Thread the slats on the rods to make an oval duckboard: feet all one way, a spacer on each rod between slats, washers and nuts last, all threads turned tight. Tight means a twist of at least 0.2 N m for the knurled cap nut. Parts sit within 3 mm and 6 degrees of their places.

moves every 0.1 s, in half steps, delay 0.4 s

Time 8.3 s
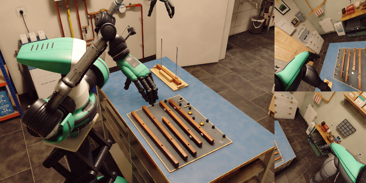C536 R493632419500600501581501441096t515488623i521606624m504606625r487607622l472604602e416635395 L521619580500600499404501529096t515512623i521394624m504394625r487393622l472396602e445634602

R481500439500510500500
R490500468500506500500
hold
hold
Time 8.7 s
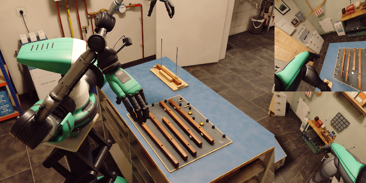C536 R486632398499600501573501431096t515488623i521606624m504606625r487607622l472604602e410639390 L521619580500600499404501529096t515512623i521394624m504394625r487393622l472396602e445634602

hold
hold
hold
Li499500500m500507500r500502500
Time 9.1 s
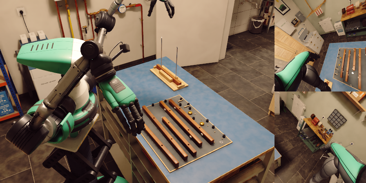C536 R484632392499600501570501429096t515488623i521606624m504606625r487607622l472604602e409640389 L521619580500600499404501529096t515512623i521394624m504394625r487393622l472396602e445634602

Li497500500m500533494r500520501l501508504
Li495500500m501555473r501551487l503537506
Li495500500m502550457r502562457l507561486
Lm502527461r502541448l506553460
Lr502515463l505526456
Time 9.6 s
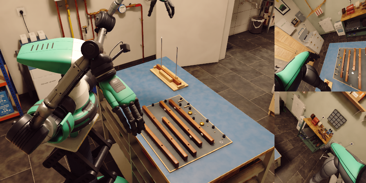C536 R484632392499600501570501429096t515488623i521606624m504606625r487607622l472604602e409640389 L521619580500600499404501529096t515512623i521394624m504399625r488395622l472396602e445634602

Lm500503492r501501487l501503474
Lm500501495l500500492
Lm500500496r500500498l500500498
Lr500500498l500500498
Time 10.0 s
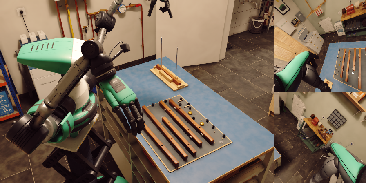C536 R484632392499600501570501429096t515488623i521606624m504606625r487607622l472604602e409640389 L521619580500600499404501529072t515512623i515395624m506455581r490460576l479461579e445634602

Lr500500498l500500498
Lr500500498l500500498
Ll500500498
hold
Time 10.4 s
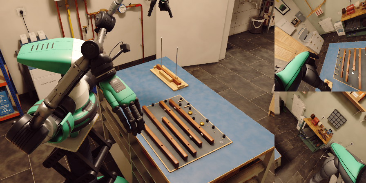C536 R484632392499600501570501429096t515488623i521606624m504606625r487607622l472604602e409640389 L521619580500600499404501529072t515512623i515395624m506456574r490460568l479461562e445634602

Lr500499499
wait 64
L500502506
L497508517496496501500
L496516535490494501500
L496526552486492500500e485528530
L499540569482488502500e483538537
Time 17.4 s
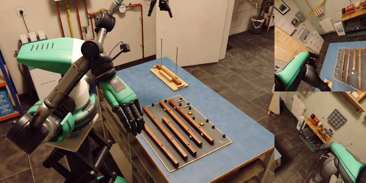C536 R484632392499600501570501429096t515488623i521606624m504606625r487607622l472604602e409640389 L521619581500600499404501529072t515512623i515395624m506456574r490460566l479461560e445634602

L508558583477482503500e488554544
L529582596473476504500e500570548
L553610603473470504500e507580547
L571634598473468507500
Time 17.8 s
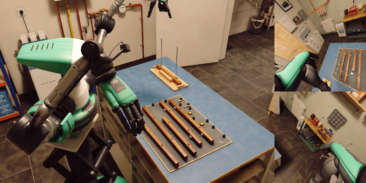C536 R484632392499600501570501429096t515488623i521606624m504606625r487607622l472604602e409640389 L521625590500600490403502523072t515512623i515395624m506456574r490460566l479461560e443640608

L581656580475470509500
L591672553476472510500e540608522
L599682516479478510500e547610510
L604682477483484511500e554608497
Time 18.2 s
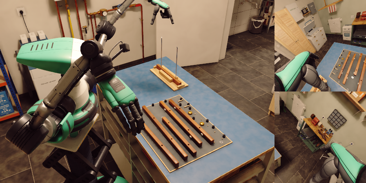C536 R484632392499600501570501429096t515488623i521606624m504606625r487607622l472604602e409640389 L530646610500596470400501502072t515512623i515395624m506456574r490460566l479461560e444656618

L608678441487488510500e566604481
L613674417494488509500e570596466
L612666394501492504500e573586454
L605648379506496500500e567574446
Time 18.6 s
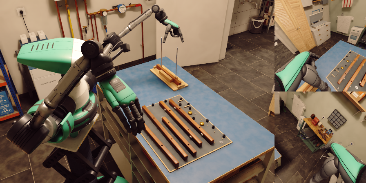C536 R484632392499600501570501429096t515488623i521606624m504606625r487607622l472604602e409640389 L550683615498589455401492487072t515512623i515395624m506456574r490460566l479461560e454679620

L591628365507500496500e562564440
L577604354510502493500e556554437
L564578352511506489500e550542437
L550558358510508487500e543534442
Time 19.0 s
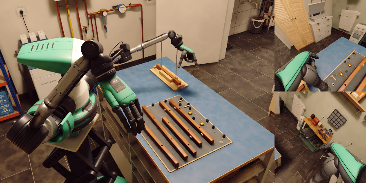C536 R485632392499600501570501429096t515488623i521606624m504606625r487607622l472604602e409640389 L572718595496588453403486482072t515512623i515395624m506456574r490460566l479461560e469697611

L537540374507510487500e535524447
L527528395506508489500e527518456
L519516421504506490500e518512467
L510510448503504491500e511508480
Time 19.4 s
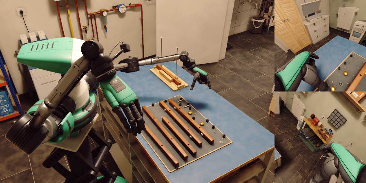C536 R484632392499600501570501429096t515488623i521606624m504606625r487607622l472604602e409640389 L586736566499591460401492486072t515512623i515395624m506456574r490460566l479461560e481706597

L504502473
hold
hold
hold
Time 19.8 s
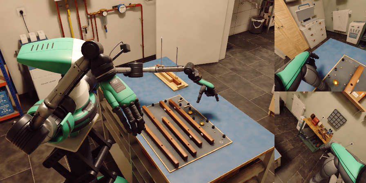C536 R484632392499600501570501429096t515488623i521606624m504606625r487607622l472604602e409640389 L591741548503593463400499491072t515512623i515395624m506456574r490460566l479461560e485709590

R500498500
hold
hold
hold
hold
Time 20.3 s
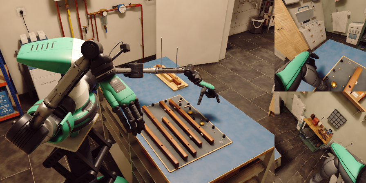C536 R484632392499600501570501429096t515488623i521606624m504606625r487607622l472604602e409640389 L591741547504593463400500491072t515512623i515395624m506456574r490460566l479461560e485709590

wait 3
L500520500t500496501i500509502
L500546500t500491502i500515502
L500580500t500489501i500516501
L500598500500502500500t500487500i500512500
L500586500t500490500i500511500
L500556500500500500500t500489500i500512500
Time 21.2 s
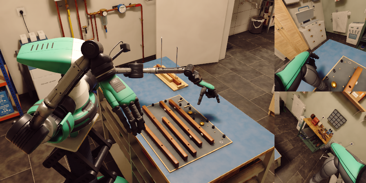C536 R484632392499600501570501429096t515488623i521606624m504606625r487607622l472604602e409640389 L591744547504593463400500491067t515510624i515400625m506456574r490460566l479461560e485711589

L500526500t500488500i500512500
L499510499t500490500i500512500
L500502500t500490500i500506500
Lt500491500i500506500
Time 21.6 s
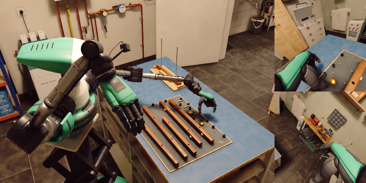C536 R485632392499600501570501429096t515488623i521606624m504606625r487607622l472604602e409640389 L591761547503593463400500492043t515495625i515417626m506456574r490460566l479461560e484716587

Lt500490500
Lt500499499i500505499
Lt500494499i501510498m500500498r500500498l500499498
Lt500497500i500501500m500499500r499500500l501500500
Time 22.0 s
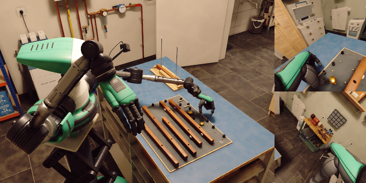C536 R484632392499600501570501429096t515488623i521606624m504606625r487607622l472604602e409640389 L591763547503593463400500491024t515482625i515429626m506457574r490460566l479461560e484717586

L499498501t500494499i500503499m500500499l500500499
L500498503t500500501i499495501m500500501r500500501l500500501
Lt499500500
L500498500
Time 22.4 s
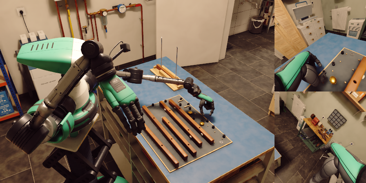C536 R484632392499600501570501429096t515488623i521606624m504606625r487607622l472604602e409640389 L591763547503593463400500491013t515475624i516438624m506457573r490460565l479461559e484717586

Li500499500
hold
L501506499
L506516497
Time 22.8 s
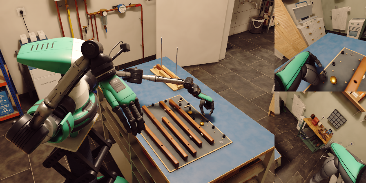C536 R484632392499600501570501429096t515488623i521606624m504606625r487607622l472604602e409640389 L591763547503593463400500491013t515473624i515433625m506456574r490460566l478461560e483716586

L510530496
L513542496
L510542496
L506532497
L500518500
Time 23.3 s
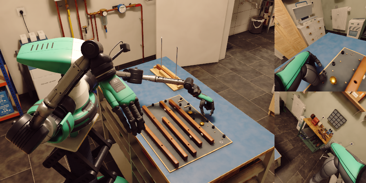C536 R484632392499600501570501429096t515488623i521606624m504606625r487607622l472604602e409640389 L592765547503593463400500491013t515473624i515434625m506456574r490460566l478461560e484717584

hold
hold
hold
hold
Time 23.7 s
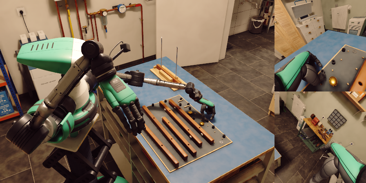C536 R485632392499600501570501429096t515488623i521606624m504606625r487607622l472604602e409640389 L593773546503593463400500492013t515473624i515434625m506456574r490460566l478461560e485719580

hold
L500502500
hold
L500502500
L500502500
L500502500
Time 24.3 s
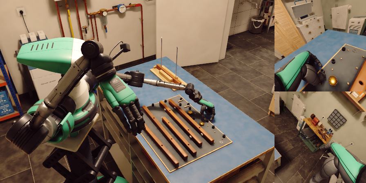C536 R484632392499600501570501429096t515488623i521606624m504606625r487607622l472604602e409640389 L593774547503593463400500491013t515473624i515434625m506456574r490460566l478461560e485719580

L500502500
L500502500
L500502500
hold
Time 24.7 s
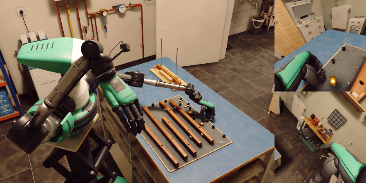C536 R484632392499600501570501429096t515488623i521606624m504606625r487607622l472604602e409640389 L593774547503593463400500491013t515473624i515434625m506456574r490460566l478461560e485719580

hold
Lt501500500
hold
L500502500
hold
L500502500
hold
Lt499500500
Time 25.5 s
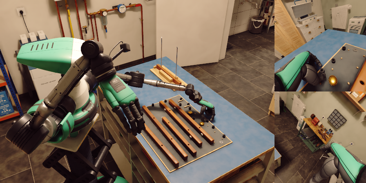C536 R484632392499600501570501429096t515488623i521606624m504606625r487607622l472604602e409640389 L593775547503593463400500491013t515473624i515434625m506456574r490460566l478461560e485719580

hold
Lt499500501
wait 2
L500502500
L500500500500498500500t499501500
hold
L500498500
hold
L500498500499500499500t500494499i500504500
L500496500
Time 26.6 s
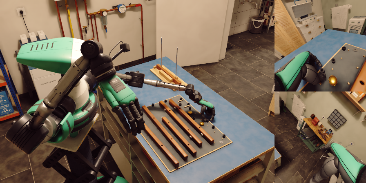C536 R484632392499600501570501429096t515488623i521606624m504606625r487607622l472604602e409640389 L593775547503593463400500491013t515473625i515434625m506456574r490460566l478461560e485719580

Lt501494500i500504500
Lt500496500i500505500
Lt500497500i500505500
Lt500496500i500503500
Lt501496499i501503499l500500499
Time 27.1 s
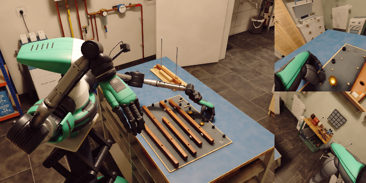C536 R484632392499600501570501429096t515488623i521606624m504606625r487607622l472604602e409640389 L593774547504593463400500491007t515468624i515437625m506456574r490460566l478461560e485719580

Lt501493497i501507497m500500497r500500497l501500497
hold
Lt500492498i501508498m500500497r500500497
Lm500500497r500500497l500500498
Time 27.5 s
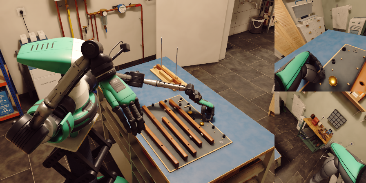C536 R484632392499600501570501429096t515488623i521606624m504606625r487607622l472604602e409640389 L593774547504593463400500491004t515466625i515439626m506456574r490460566l478461560e485719580

Lm500500497l500500498
Lm500500497r500500497l500500498
L499490501m500500497r500500497l501499498
L497474503
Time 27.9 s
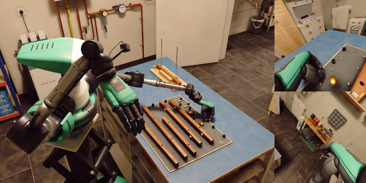C536 R484632392499600501570501429096t515488623i521606624m504606625r487607622l472604602e409640389 L593774547504593463400500491003t515466624i516440625m506456571r490460563l479461557e485719580

L494450509500498500500m500500497r500499498l500499498
L487428518501494501500
L479416533501490501500
L471416547500486500500r499498499
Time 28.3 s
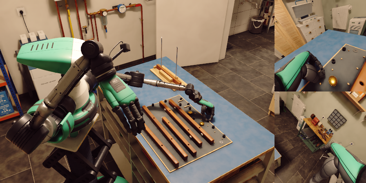C536 R484632392499600501570501429096t515488623i521606624m504606625r487607622l472604602e409640389 L593773547504593463400500491003t515466624i516440626m506456567r490460559l479460554e485719581

L462422561500480500500
L457428572499476501500
L454432578499476501500
L451436581499474501500
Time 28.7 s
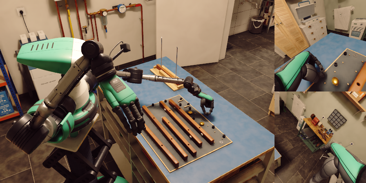C536 R484632392499600501570501429096t515488623i521606624m504606625r487607622l472604602e409640389 L590758551506593464401500485003t515466624i516440626m507456565r490459558l479459552e481715591

L450436582500474503500e448440564
L450436582500474503500e447430560
L451436584499474501500e445424553
L451438581499474501500e445416544
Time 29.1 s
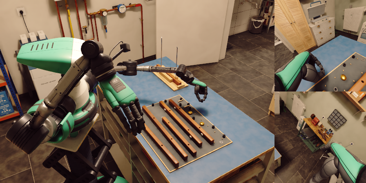C536 R484632392499600501570501429096t515488623i521606624m504606625r487607622l472604602e409640389 L582743566512593465405501469003t515466624i516440626m507456565r490457557l478459552e471707606

L453436582500472503500
L451436584500472503500
L451436584500474503500e439398516
L451436581500474503500
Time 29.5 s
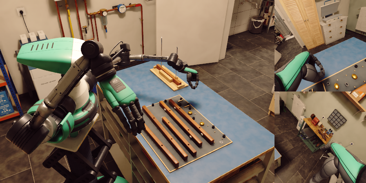C536 R484632392499600501570501429096t515488623i521606624m504606625r487607622l472604602e409640389 L572730583519593468413501451003t515466624i516440626m507456565r490457557l478459552e460691617

L453436582499472501500
L453436582499472501500
L454436581500474503500
L455436582501474501500
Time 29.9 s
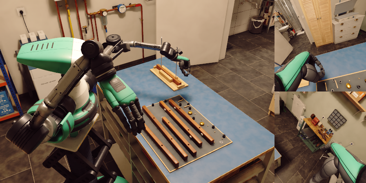C536 R484632392499600501570501429096t515488623i521606624m504606625r487607622l472604602e409640389 L562716600525593472424501435003t515466624i516440626m507456565r490457557l478459552e448671621

L462440584501474501500
L471450586501472501500
L484462588500472500500
L498474593500474500500
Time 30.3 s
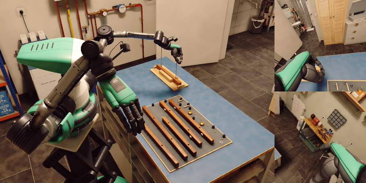C536 R484632392499600501570501429096t515488623i521606624m504606625r487607622l472604602e409640389 L553703617529593477438500422003t515466624i516440626m507456565r490457557l478459552e437659620

L513486595501474501500
L525496595501474501500
L527504580500478500500e549520498
L520506556500484500500
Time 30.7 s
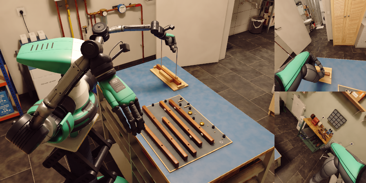C536 R484632392499600501570501429096t515488623i521606624m504606625r487607622l472604602e409640389 L547693635534593483455500411003t515466624i516440626m507456565r490457557l478459552e435657620

L512504531
L504500513503496500500
L501498504
hold
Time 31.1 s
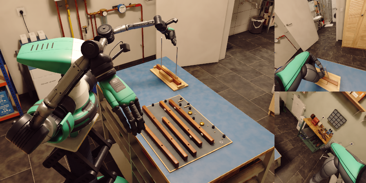C536 R485632392499600501570501429096t515488623i521606624m504606625r487607622l472604602e409640389 L552692653535593488470499405003t515466624i516440626m507456565r490457557l478459552e444661619

hold
hold
hold
L503500494
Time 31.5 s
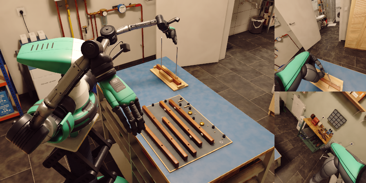C536 R484632392499600501570501429096t515488623i521606624m504606625r487607622l472604602e409640389 L553692656535593490472500404003t515466624i516440626m507456565r490457557l478459552e446662619

L504500487
L508502480
L511504477
L510508484
L506512494
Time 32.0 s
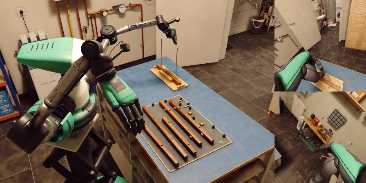C536 R484632392499600501570501429096t515488623i521606624m504606625r487607622l472604602e409640389 L553693655535593490472500404003t515466624i516440626m507456565r490457557l478459552e446662619

L501514501
L500518503
L500536500
L500560497
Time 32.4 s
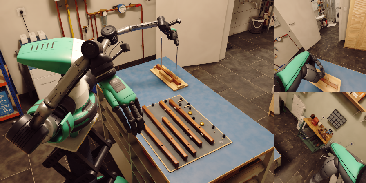C536 R484632392499600501570501429096t515488623i521606624m504606625r487607622l472604602e409640389 L555694652535593490472500404003t515466624i516440626m507456565r490457557l478459552e447663619

L500584497499500499500
L499598499
L499604499
L499606499
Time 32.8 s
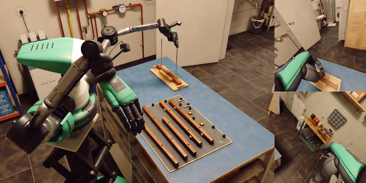C536 R484632392499600501570501429096t515488623i521606624m504606625r487607622l472604602e409640389 L555700652535593490472500404003t515466624i516440626m507456565r490457557l478459552e447664620

L500606497
L500606497
L500604497
L500604497
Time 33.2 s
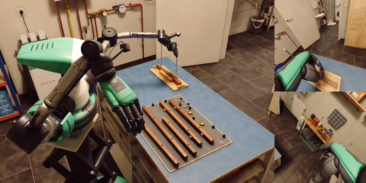C536 R484632392499600501570501429096t515488623i521606624m504606625r487607622l472604602e409640389 L555720652536593490472500404003t515465624i516440626m507456565r490457557l478459552e447668621

L500598497
L500588497
L500564497500500500500
L500538497t502493498
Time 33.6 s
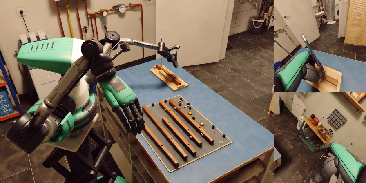C536 R484632392499600501570501429096t515488623i521606624m504606625r487607622l472604602e409640389 L555742652535593490472500404002t514465624i516440626m507456565r490457557l478459552e450675621

L500516497
hold
hold
hold
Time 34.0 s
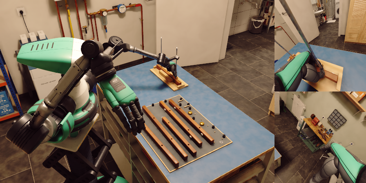C536 R485632392499600501570501429096t515488623i521606624m504606625r487607622l472604602e409640389 L555758652535593490472500404002t514465624i516439626m507456565r490457557l478459552e453682620

hold
hold
L500500497
hold
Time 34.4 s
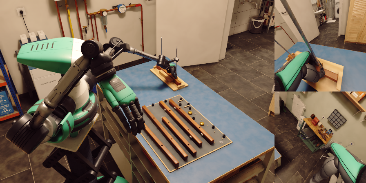C536 R484632392499600501570501429096t515488623i521606624m504606625r487607622l472604602e409640389 L555760652536593490473500404002t515464624i515439626m507456565r490457557l478459552e453682620

hold
hold
hold
hold
L500500497
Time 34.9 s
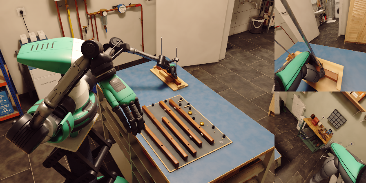C536 R484632392499600501570501429096t515488623i521606624m504606625r487607622l472604602e409640389 L555760652536593490473500404002t515464624i515439626m507456565r490457557l478459552e453682620

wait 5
L500500497
hold
hold
hold
hold
